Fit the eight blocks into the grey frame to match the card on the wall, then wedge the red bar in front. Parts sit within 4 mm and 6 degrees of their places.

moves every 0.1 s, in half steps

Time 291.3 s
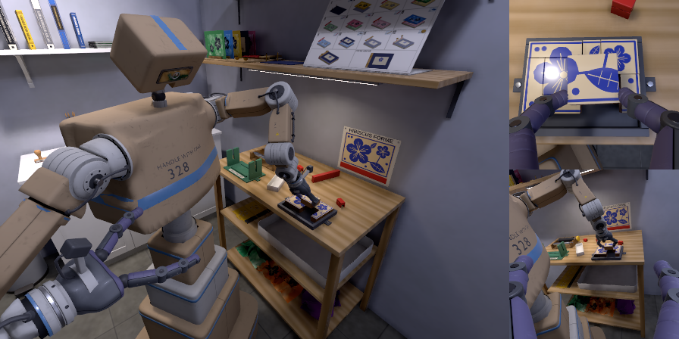C528 R457575328555507583580525445126t500426646i500574647e380594301 L549639448543582537565500424048t500532645i500467646e519543456

L471516467498506502500
L487508486
L495502497
L498498502
hold
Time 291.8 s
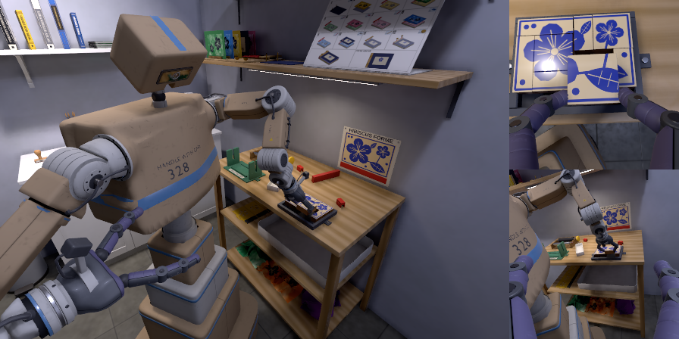C528 R457575329555507583580524445126t500426646i500574647e380594301 L544642441543583535563500422048t500532645i500467646e517545452

hold
L503500504
L505504505
L503508506500500498500
L501510504
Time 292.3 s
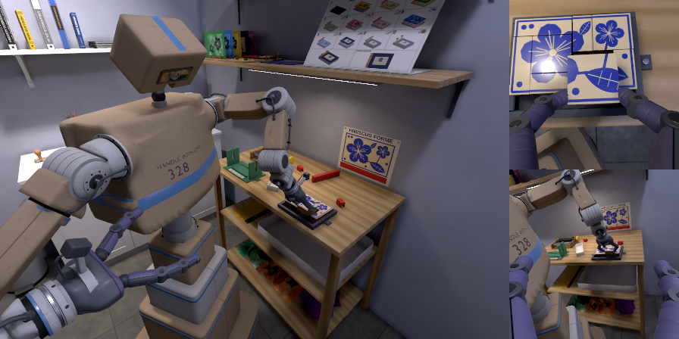C528 R457575329555507583580525445126t500426646i500574647e380594301 L545644441544583535563500422048t500532645i500467646e517546452

L498508502
L498508502
L498506502
hold
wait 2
L498500502
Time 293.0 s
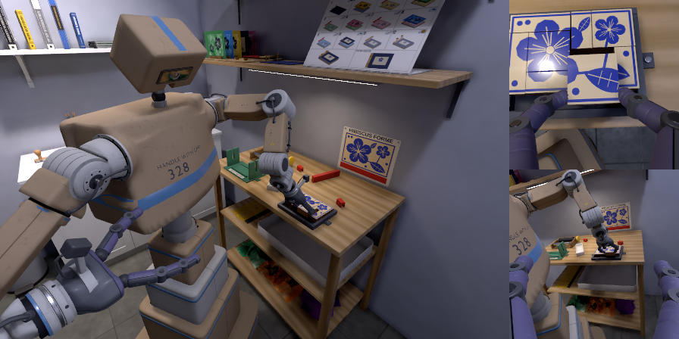C528 R457575329555507583580524445126t500426646i500574647e380594301 L545646441544583535563500422048t500532645i500467646e517548451

L498504502
L498508502
L498510502
L498510502
L498508502
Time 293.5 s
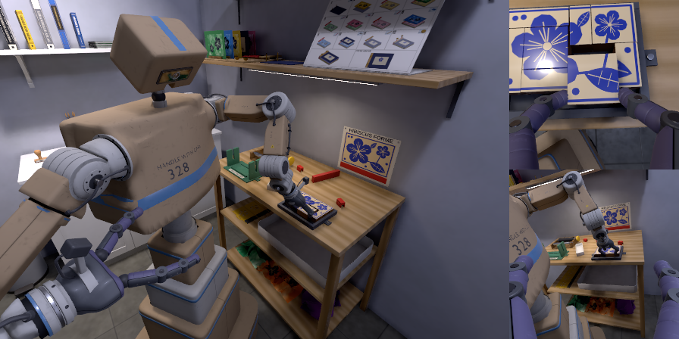C528 R457575329555507583580525445126t500426646i500574647e380594301 L545648441544583535563500422048t500532645i500467646e517550451

L498508502
L498510502
L498508502
L498504502
hold
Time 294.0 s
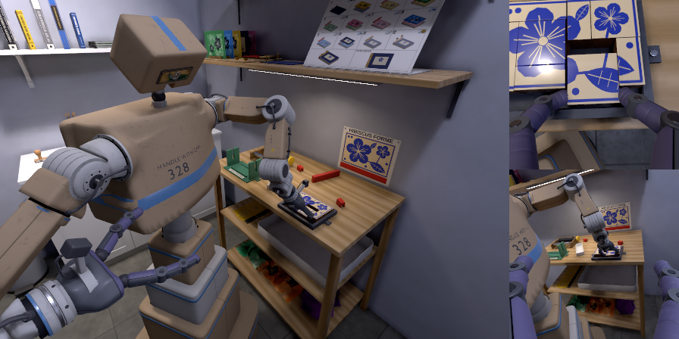C528 R457575329555507583580524445126t500426646i500574647e380594301 L545651441544583535563500422048t500532645i500467646e517552450

hold
Lt500480494i500530491
L498498502t500498500i500503500
L498496502t500502500i500498500
L496496503t500504500i500497500
L487496494t500507500i500494500
L475498486t500507500i500494500
L465498500i500496500
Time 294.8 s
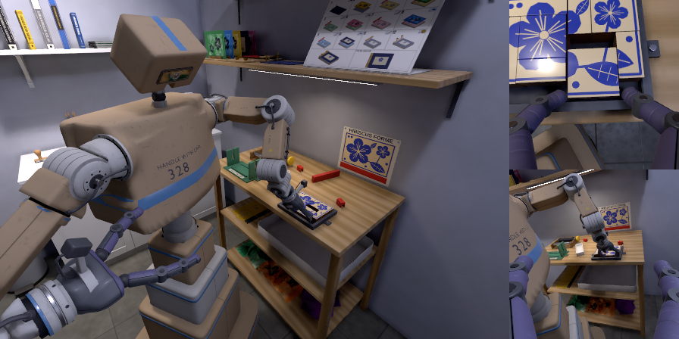C528 R457575329555507583580524445126t500426646i500574647e380594301 L542650439544583535563500422062t500539645i500461646e516552448

L461498521t500502500
L461500532t500500501
L471500540i500497501
L490500536i500496501
L509500529
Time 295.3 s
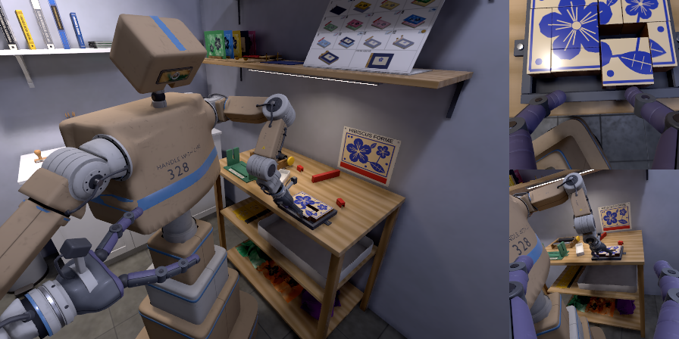C528 R457575329555507583580524445126t500426646i500574647e380594301 L535650446544583535562500422064t500541646i500461646e518551451

L518500521i500496501
L520500519i500499500
Li500501500
hold
L501496504
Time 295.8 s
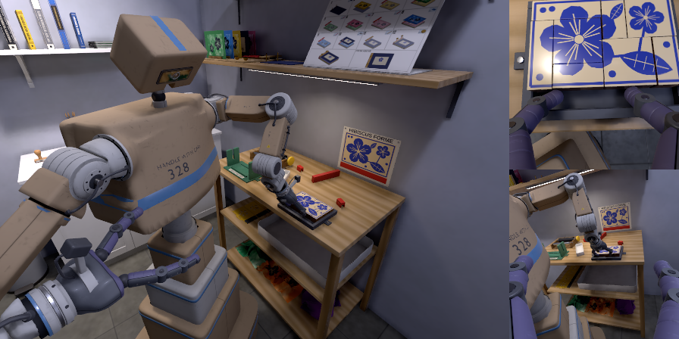C528 R457575328555507583580524445126t500426646i500574647e380594301 L539651449544583535563500422066t500541646i500459647e520551454

hold
Lt500494500i500506500
L498496502t500488500i500512500
L496490499i500512500
L494474499i500508500e493478493
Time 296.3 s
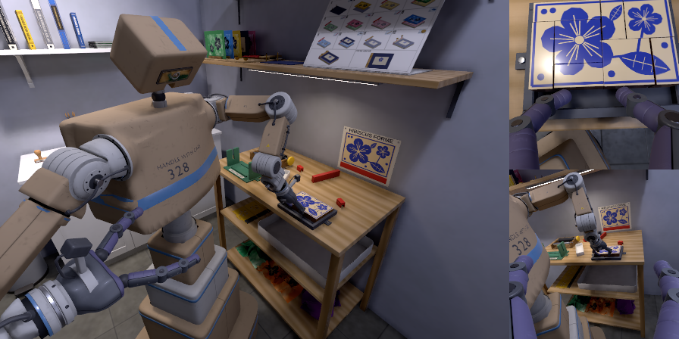C528 R457575329555507583580524445126t500426646i500574647e380594301 L538649449544583535562500422045t500531646i500469647e520550454

L496456501t500490498i500514497e489454496
L498446502t500478493i500530489e485444497
L498448502t500494498i500508498e489448504
L498466502t500504501i500494502
Lt500511504
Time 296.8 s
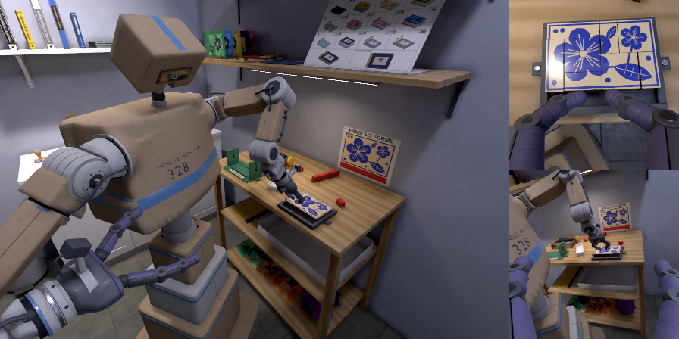C528 R457575329555507583580525445126t500426646i500574647e380594301 L538639449544583535562500422025t500522644i500481645e517539455

hold
Li500496501
hold
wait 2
L504500501499502504500
L512502500496504509500
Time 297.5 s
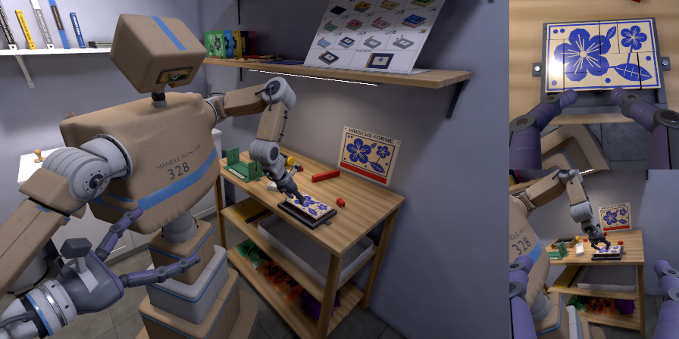C528 R457575328555507583580524445126t500426646i500574647e380594301 L538639449543583535562500422035t500526646i500475646e517539455

L524504500492506512500e524508542
L537504501490510514500e534516563
L552502509488512514500e534514577
L569500520484514515500e534516595
L582498536484514511500e530522610
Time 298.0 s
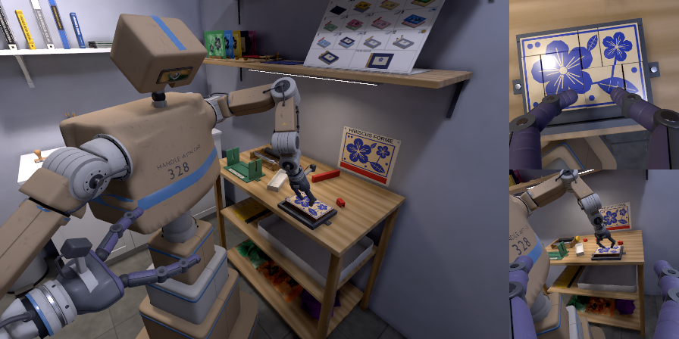C528 R457575329555507583580524445126t500426646i500574647e380594301 L548640449535590525556501417035t500526646i500475646e525542473

L594496558485514507500e522526620
L603492587488514502500e511530628
L602490613491514498500e499530628
L597490641495512493500e487534630
L585490661500508490500e476532622
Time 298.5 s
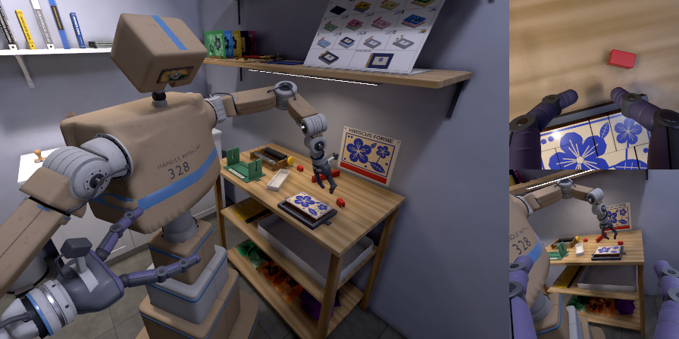C528 R457575329555507583580524445126t500426646i500574647e380594301 L576639473534593511545494411035t500526646i500475646e527549506

L566492671506506491500e465528610
L547492666511504492500e462528592
L529494655511502494500e461520576
L514494634511502494500e468516561
L504494599509500496500e473512542
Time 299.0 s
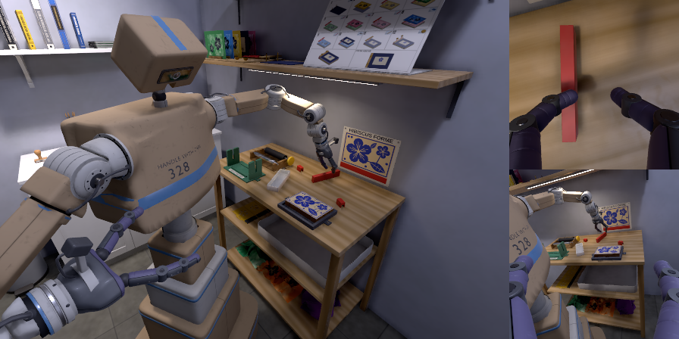C528 R457575329555507583580525445126t500426646i500574647e380594301 L588638512540590516542497410035t500526646i500475646e518555530

L498496557508500497500
L498496523
hold
hold
hold
hold
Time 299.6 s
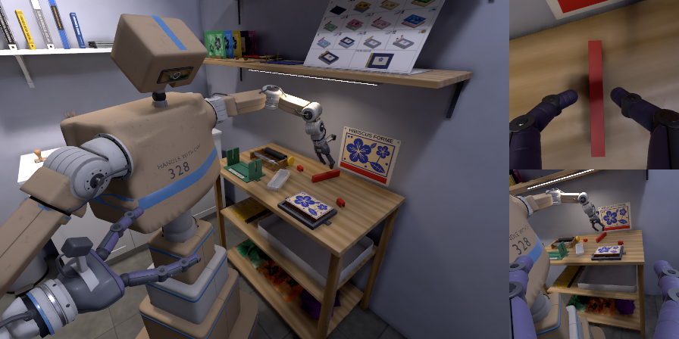C528 R457575329555507583580524445126t500426646i500574647e380594301 L589637522541589519542500409035t500526646i500475646e515556533

hold
L498498498
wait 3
L496514499t500497499i500504499
L495530497t500488496i500517495
L495538497500502500500t500494499i500507499
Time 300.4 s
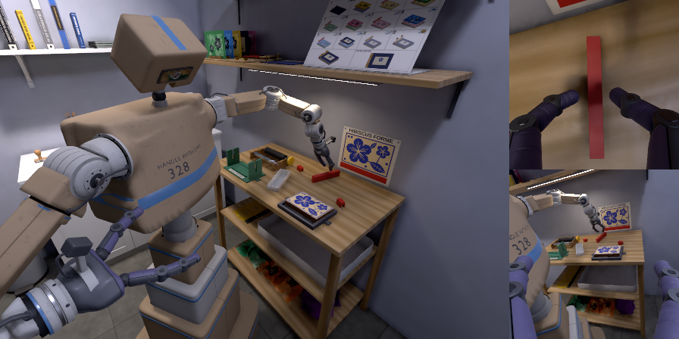C528 R457575329555507583580524445126t500426646i500574647e380594301 L588641522541589519542500409027t500522645i500479645e516557533

L496536499t500486496i500519494
L496532501t500506502i500492503
L498526500
L498516498i500486505
Li500485506
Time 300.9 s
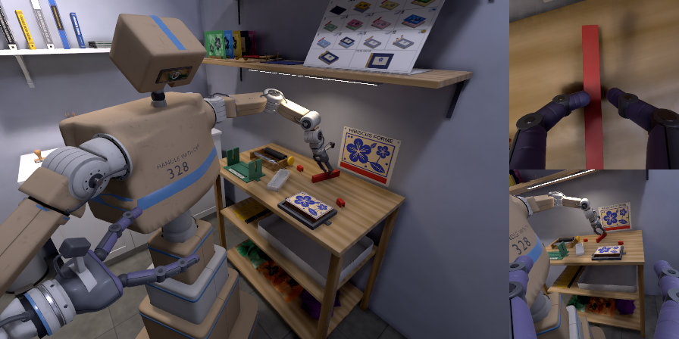C528 R457575328555507583580524445126t500426646i500574647e380594301 L588647521542588519542500409019t500523646i500488642e517560532

Li500483506
Li500482507
Li500481507
Li500483507
Li500496502
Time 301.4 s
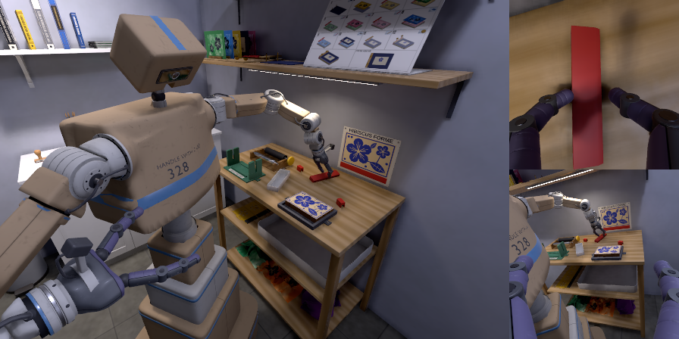C528 R457575329555507583580525445126t500426646i500574647e380594301 L588649521541589519541501409039t500524646i500468649e517561531

Lt500496500i500507499
Li500511497
Lt500496500i500511497
Lt500496500i500509498
Lt500496501i500506500
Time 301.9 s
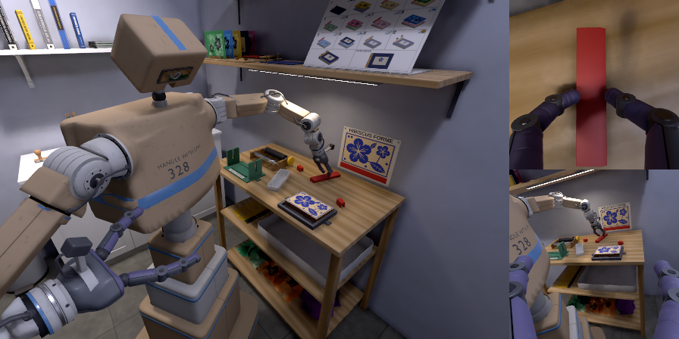C528 R457575329555507583580525445126t500426646i500574647e380594301 L588649521541589519541500409024t500519646i500478646e517561532

Lt500496500i500505500
Lt500495500i500504500
Lt500494500i500505500
Li500505500
Lt500495500i500505500
